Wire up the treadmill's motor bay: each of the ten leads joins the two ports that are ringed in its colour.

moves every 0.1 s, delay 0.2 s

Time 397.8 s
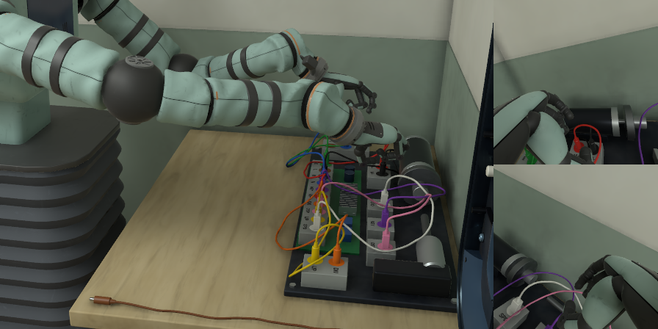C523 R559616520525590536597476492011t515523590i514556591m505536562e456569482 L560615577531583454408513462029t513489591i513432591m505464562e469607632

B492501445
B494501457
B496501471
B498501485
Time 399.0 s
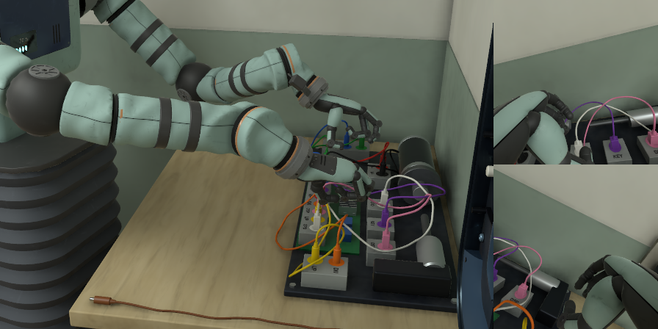C523 R541615491532590530593476473011t515523590i514556591m505536562e433569473 L553615546521583448403513481029t513489591i513432591m505464562e475607618

R495499502499506504500t499497500i499503500
R492500502497512508500
R486500501497514509500i500502500
R481501500497515509500
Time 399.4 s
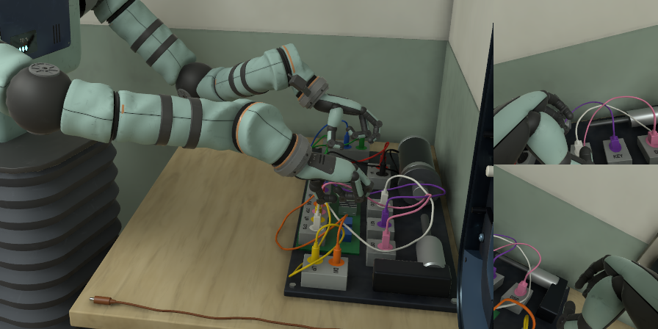C523 R540616491529592526592481465014t514521590i514558591m505536562e434567473 L554615546521583448403513481029t513489591i513432591m505464562e475606618

R475503498497515510500
R470504498497515510500
R465505498497515510500
R461506498497515510500e493495490
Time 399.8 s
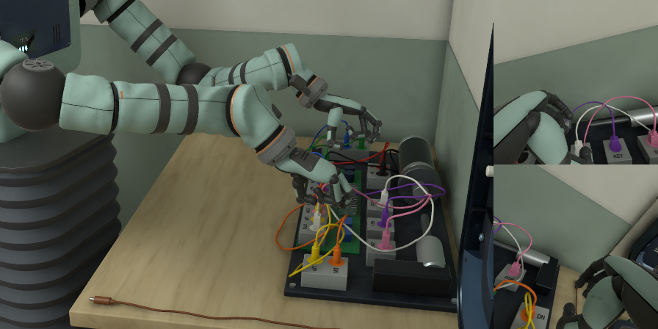C523 R530618490520597516583491446015t514520590i514559591m505536562e431566470 L554615546521583448403513481029t513489591i513432591m505464562e475606618

R458507498497515510500e492494490
R456508498497515511500
R453510497498515511500
R452511497498515511500
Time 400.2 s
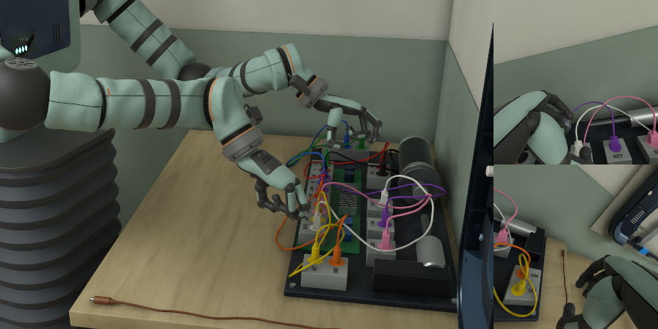C523 R512622488509599508570499428015t514520590i514559591m505536562e427564465 L554615546521583448403513481029t513489591i513432591m505464562e475606618

R451512497497514511500
R450513497497514511500
R450513496497515511500e494496494
R451513497498515512500e497494496
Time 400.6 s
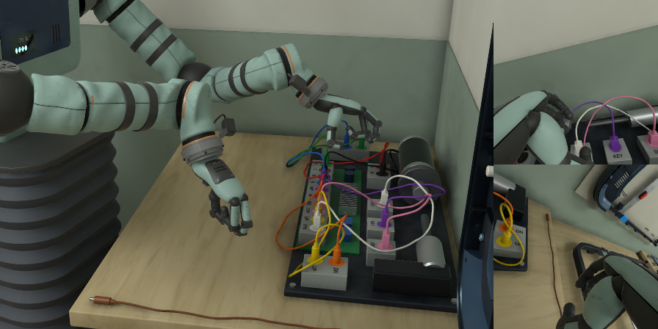C523 R491627486497600503552504415015t514520590i514559591m505536562e422564460 L553615546521583448403513481029t513489591i513432591m505464562e475606618

R453513497498515512500
R455513497497516511500
R457513497497516511500
R460513498498515511500e506488503
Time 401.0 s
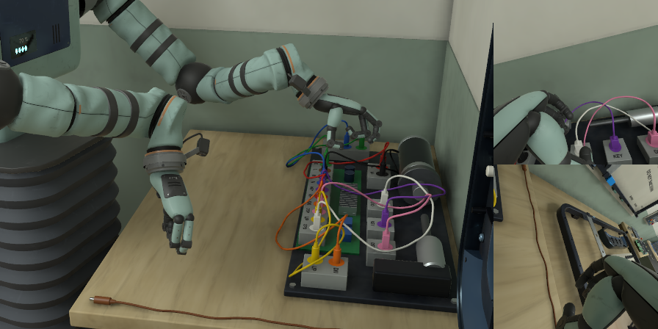C523 R470633484482598501530507405015t514520590i514559591m505536562e420561458 L553615546521583448403513481029t513489591i513432591m505464562e476607618

R463514500498515512500e522465515
R468513499498515512500e533454527
R474510497497516511500e529466528
R479510497497516510500e521486523
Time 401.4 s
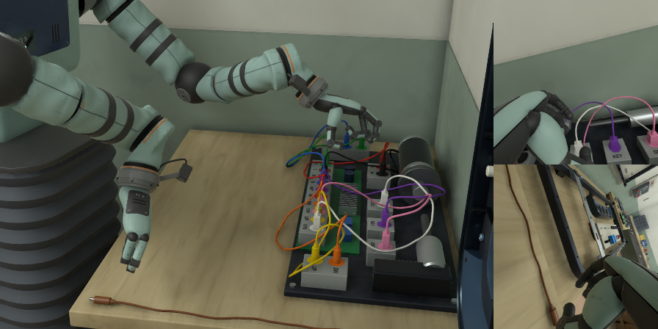C523 R454640483468595503508506401015t514520590i514559591m505536562e428549464 L553615545521583448403513481029t513489591i513432591m505464562e475606618

R486510498497516510500e514502516
R491509498498514510500e511511513
R495506500499509506500
hold
